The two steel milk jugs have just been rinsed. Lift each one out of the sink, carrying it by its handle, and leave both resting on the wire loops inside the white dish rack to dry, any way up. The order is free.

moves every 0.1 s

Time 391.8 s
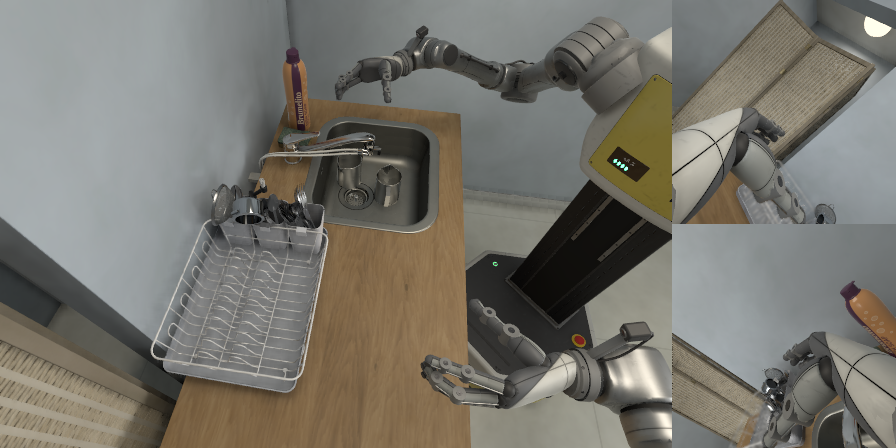C555 R520647449470508405405502530104t509490633i525612635m507613635r489613631e641676497 L544631294426508567567509574104t509510633i525388635m507387635r489387631e671673259

R502499500 L502499500
R502497500 L502497500
R501493500e499494500 L502493500e500494500
R501487500e499488499 L501487500e500487500
R502481500e499482499 L501482500e500481500
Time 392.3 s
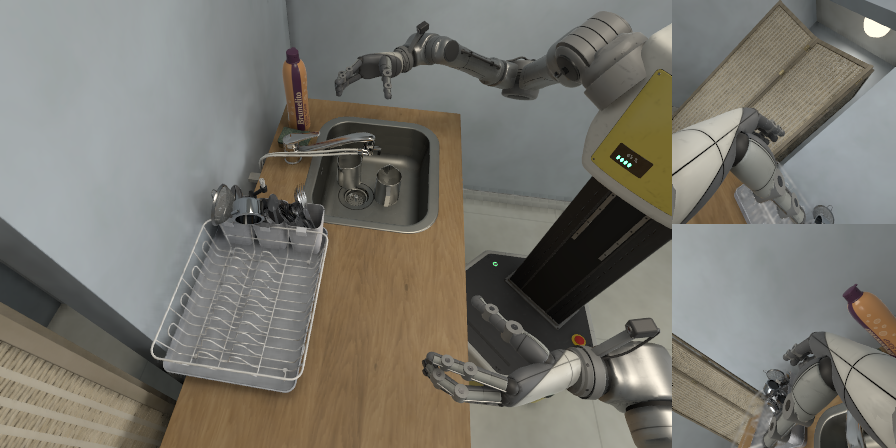C555 R519643449470508405405502530104t509490633i525612635m507613635r489613631e641674497 L544627294426508567567509574104t509510633i525388635m507387635r489387631e671670259

R502476500e499479500 L502477500e499478499
R502472499e497477502 L502472499e498476499
R501473499e497477502 L502472499e498476499
R501476500e498478500 L501476500e499477499
R501478500e499479499 L501478500e500478500
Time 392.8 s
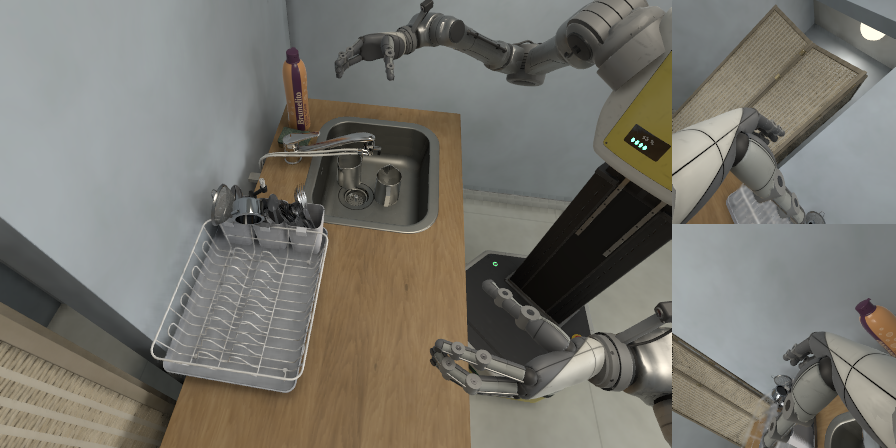C555 R519630449471508405405502530104t509490633i525612635m507613635r489613631e641662498 L544614294426508567567509574104t509510633i525388635m507387635r489387631e670658258

R502477500e500479499 L502478500e500478500
R502477500e499478500 L502477500e500478500
R502477500e499479500 L502478500e500478500
R502477500e499479500 L502477500e500478500
R501477500e499479500 L502478500e500478500
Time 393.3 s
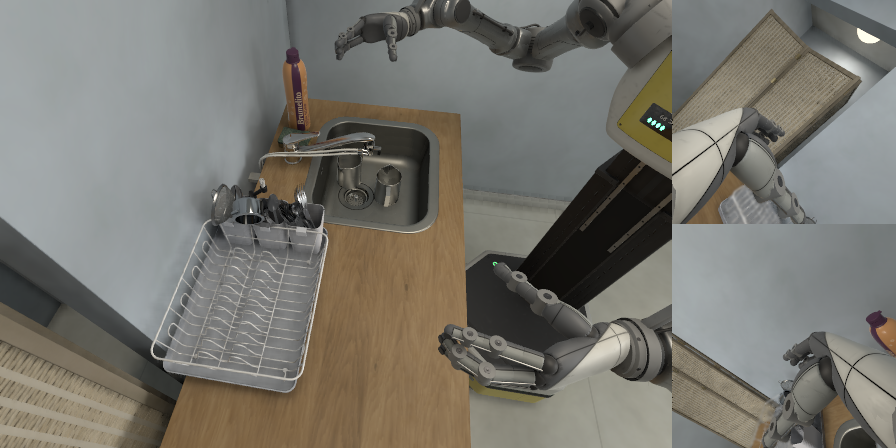C555 R520618449471508405405502530104t509490633i525612635m507613635r489613631e641650498 L544602294426508567567509574104t509510633i525388635m507387635r489387631e670647258

R501479500e499479500 L501478499e500479500
R502478499e499479500 L501478499e499479500
R502478499e499480500 L502478500e500479500
R502478500e499480499 L502479500e500479500
R502479500e499480499 L502479500e500479500
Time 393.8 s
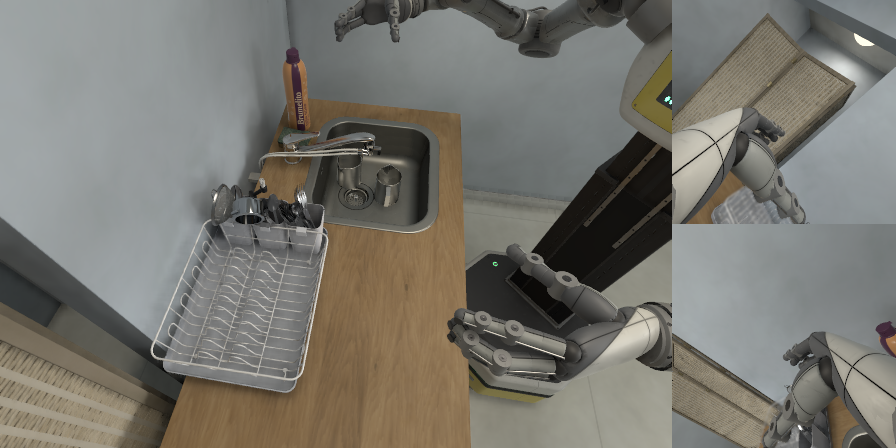C555 R520607449471508405405502530104t509490633i525612635m507613635r489613631e641639498 L544591294426508567567509574104t509510633i525388635m507387635r489387631e670636258

R502480500e500480499 L502480500e501479500
R501484500e501481498 L502484500e502481501
R501489500e501486498 L502489500e502486501
R502494500
hold
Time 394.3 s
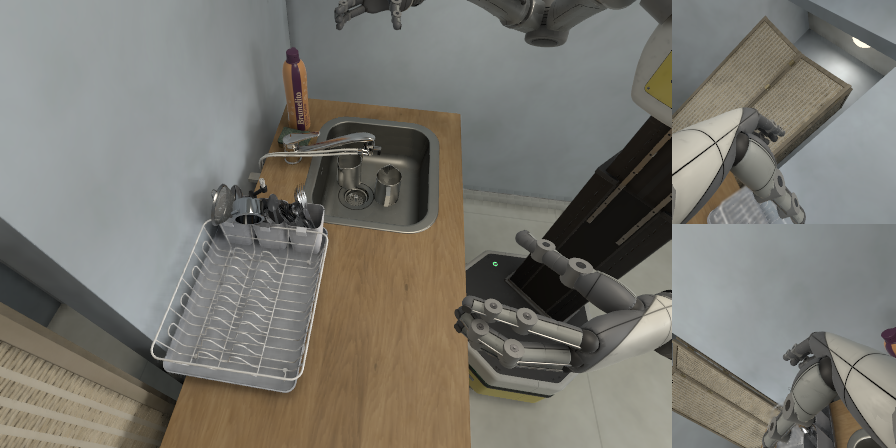C555 R520602449470508405405502530104t509490633i525612635m507613635r489613631e641631497 L544586294426508567567509574104t509510633i525388635m507387635r489387631e671628259

hold
hold
hold
Ri499500500m500498500
Ri497500500m499479498r499489501
Ri494500500m498453484r499455493
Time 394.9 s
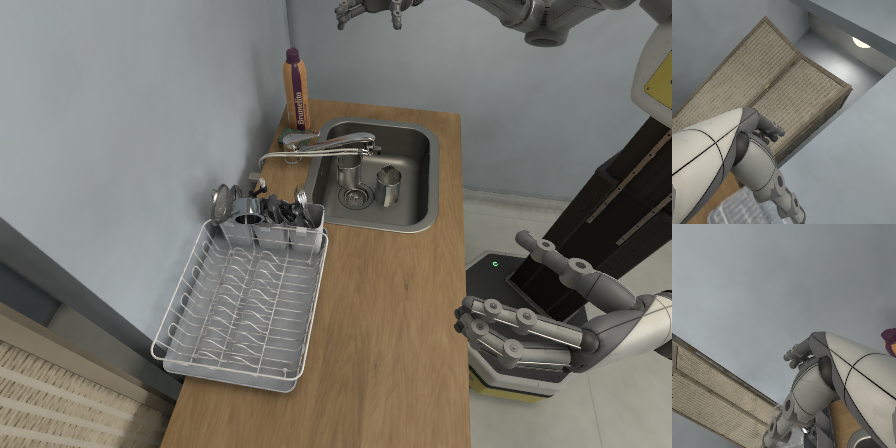C555 R520602449470508405405502530099t509490633i523612635m506597634r488604632e642631497 L544586294426508567567509574104t509510633i525388635m507387635r489387631e671628259

Ri493500500m500443458r500437468
Rm501461455r501449444
Rm502484469r502478451
hold
Rm500499493
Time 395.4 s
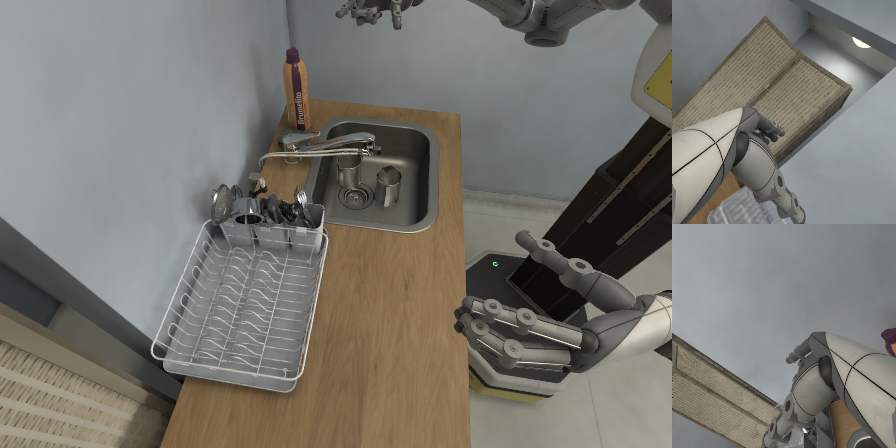C555 R520602449470508405405502530073t509490633i517611635m507547585r489543573e642631497 L544586294426508567567509574104t509510633i525388635m507387635r489387631e671628259

Rt500502501i499500500m500500495r500500498
R502505502503499500500t501506501i500496501
R502514506506498501500t502509501i500493501
R501524512511496501500t502510500i500491500
R501533516515495501500i500491499
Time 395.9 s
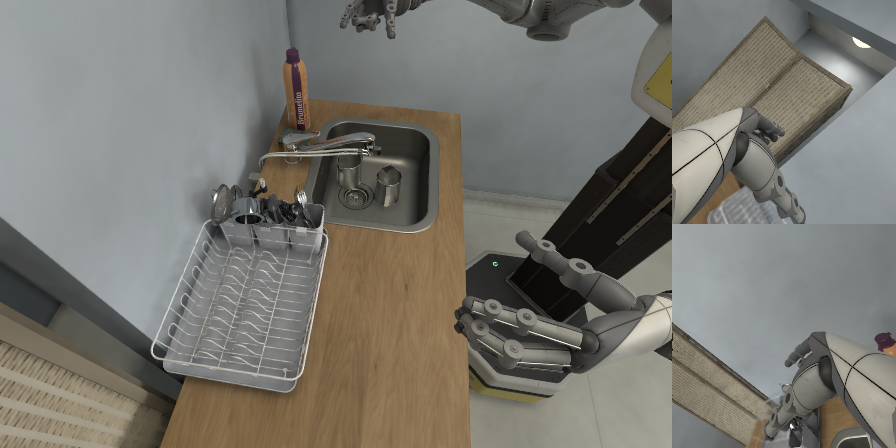C555 R520610452474519405403498526056t510501636i516601636m507547580r489543571e642628500 L544585294426508567567509574104t509510633i525388635m507387635r489387631e671628259

R501539518518494501500i500490499
R501541519519494501500t501502499i500490500
R501541519519494501500t501506500i500490500
R502542518519494501500t502509500i500490500
R502542518520494501500t502510500i500489500
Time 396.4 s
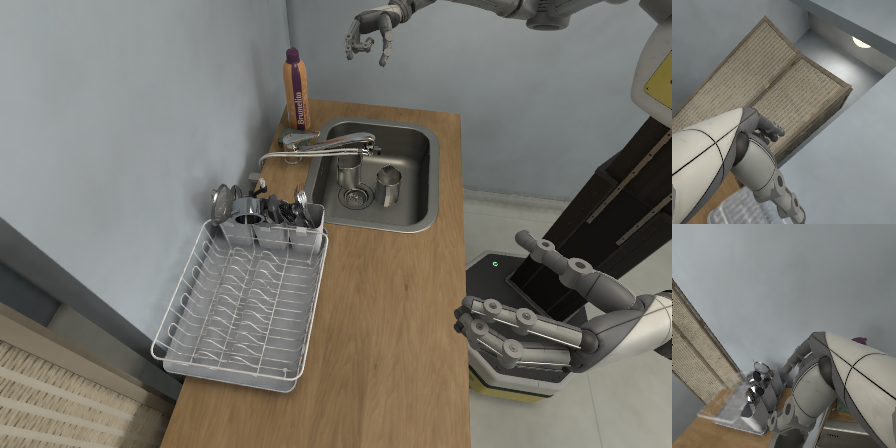C555 R520634462484549414401490513040t512510634i516584635m507547580r489543571e641624503 L544586294426508567567509574104t509510633i525388635m507387635r489387631e671628259

R502542518520494501500t502510500i500489500
R502542518520494501500t502510500i500489500
R502542517519494501500t502508500i500490500
R501542517519494501500t501508500i499496500
R501543517520494501500t502508500i500497500
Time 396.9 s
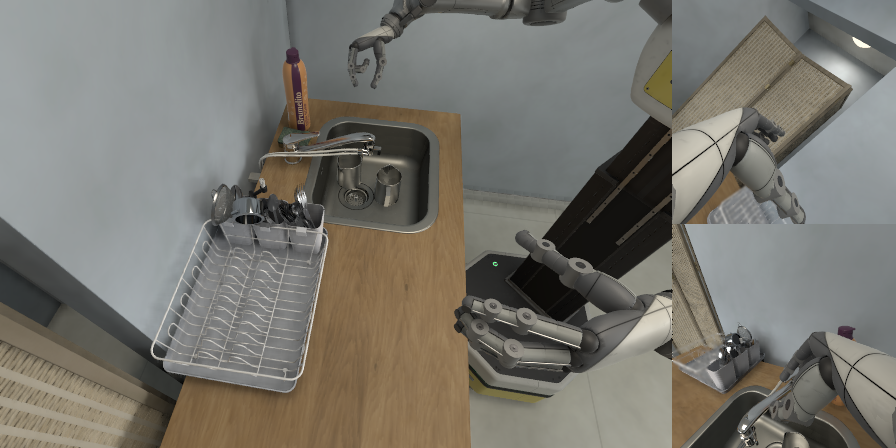C555 R521656472491573432401487499020t514522634i516571635m507547580r489543571e638622505 L544585294426508567567509574104t509510633i525388635m507387635r489387631e671628259

R502542517520494501500t502510500
R502542517519494501500t500503500i501493499r500500499
R502542517519494501500t500512497i502484496m500500497r500501497
R502543516519494501500t500501500i499501500m500501500r500501500
R502544516519494501500t500501500i500503500m500500501r500500501
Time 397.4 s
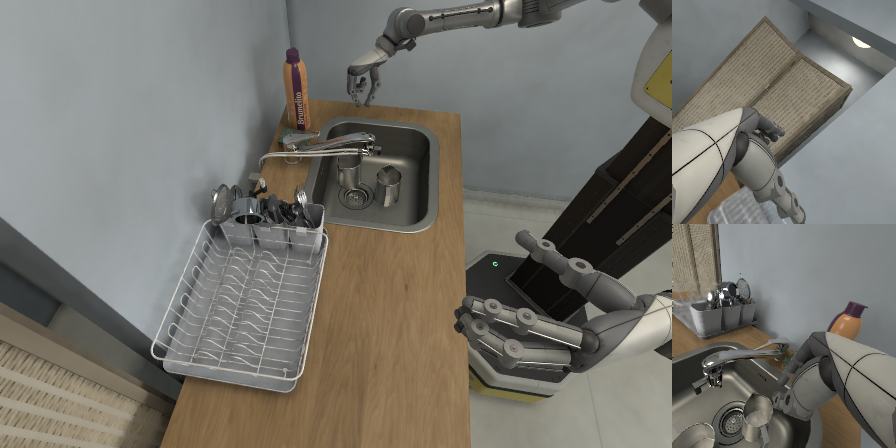C555 R522680482497592460402489483003t516535633i518560633m507547579r489544570e634623505 L544585294426508567567509574104t509510633i525388635m507387635r489387631e671628259

R502544515519494502500t500497502i499509502
R502543512516495502500t500499501
R502541508511497501500i499503501
R501535504
R501527502502500500500
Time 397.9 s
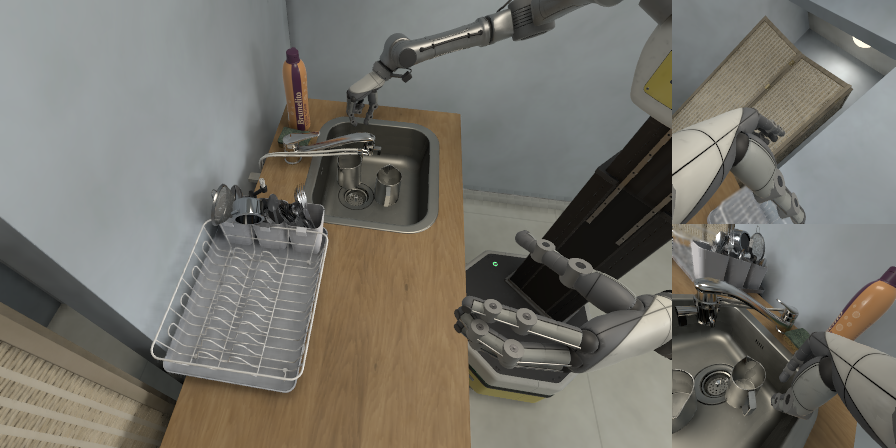C555 R522704488498598482404493474010t515532634i517569635m507547580r489543571e630628501 L544585294426508567567509574104t509510633i525388635m507387635r489387631e671628259

R501516500
R502506500
hold
hold
hold
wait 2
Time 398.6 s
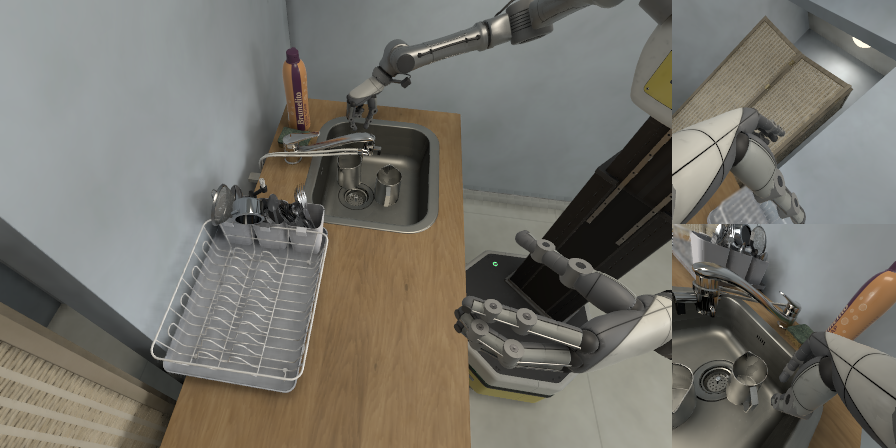C555 R522707489498598482404493474010t515532634i516569635m507547580r489543571e629630499 L544585294426508567567509574104t509510633i525388635m507387635r489387631e671628259

R501497500
hold
R502498500
hold
hold
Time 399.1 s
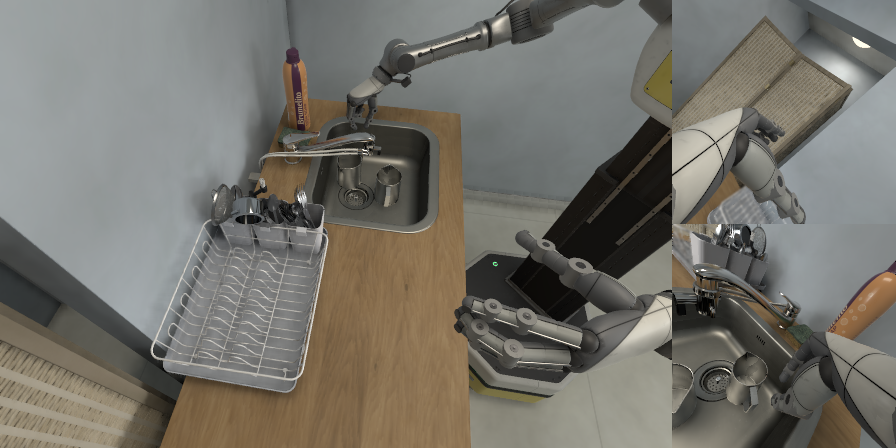C555 R522707489498598482404493474010t515532634i516569635m507547580r489543571e629630499 L544585294426508567567509574104t509510633i525388635m507387635r489387631e671628259

R500510499
R500522498501501500500
R499530498501502500500
R499533498e490517482
R500533497500501501500e489516482
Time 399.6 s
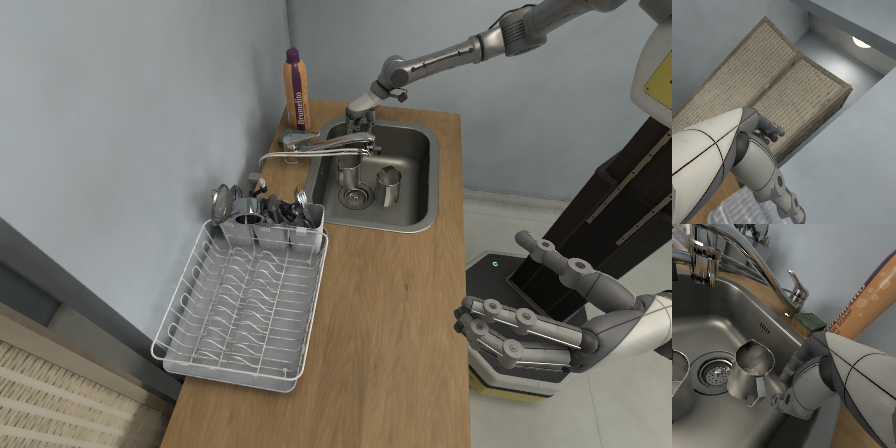C555 R521719488498598483403494475010t515532634i516569635m507547580r489543571e625635494 L544586294426508567567509574104t509510633i525388635m507387635r489387631e671628259

R502530495
R504525494
R505520494501501500500
R505517494
R505514495
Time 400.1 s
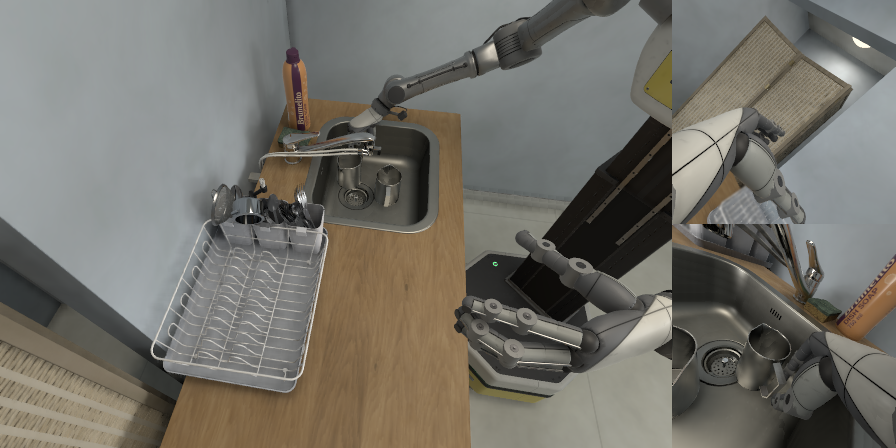C555 R523733485497599483403493477010t515532634i516569635m507547580r489543571e622640488 L544585294426508567567509574104t509510633i525388635m507387635r489387631e671628259

R505510495500503500500
R506506494500506500500
R509502492500510500500
R510499491500513501500 L502499499
R510499491500514501500
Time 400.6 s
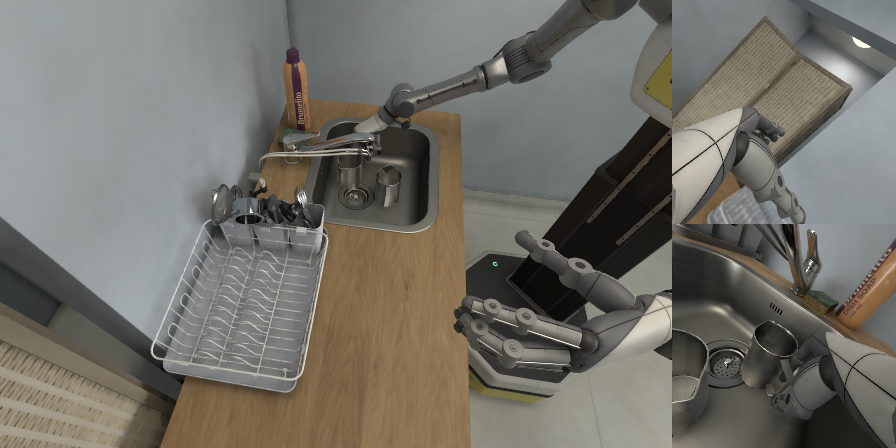C555 R526736481495598483401493492010t515532634i516569635m507547580r489543571e628646481 L544585294426508567567509574104t509510633i525388635m507387635r489387631e671628259

R510499491501515500500
R508499490501515500500
R508500490500514501500
R508500492498511502500
R507501494495508504500
